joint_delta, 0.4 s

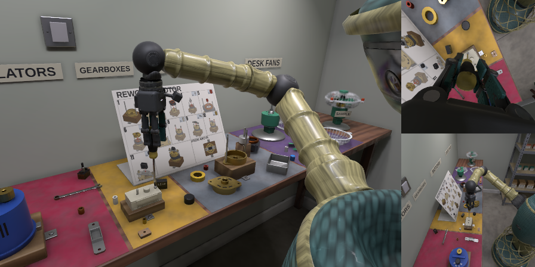R joints 128 54 79 110 -63 -103 -139, 622 -258 244, -2 -2 -100, -26 96 -1, 31. Torso joints 555. Camera 175 270 518, 45 -82 -35, -87 -49 2

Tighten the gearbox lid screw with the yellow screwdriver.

R526496460497522524799491 T499
